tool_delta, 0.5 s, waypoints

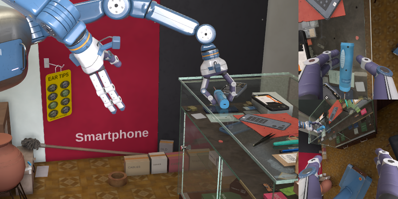R -77 339 1115, 49 76 44, 4 49 -87, 126, tips 0 -75 145, 12 74 147, -12 74 147. L 259 536 1592, 26 95 -19, -97 25 -6, 41, tips 0 28 144, 12 -30 147, -12 -30 147. Camera 560, 0 32 95, 100 -1 0

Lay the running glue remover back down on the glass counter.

R501501502500500500500t500500500i500499500m500499500 L504495453500501501541t500522501i500486500m500486500
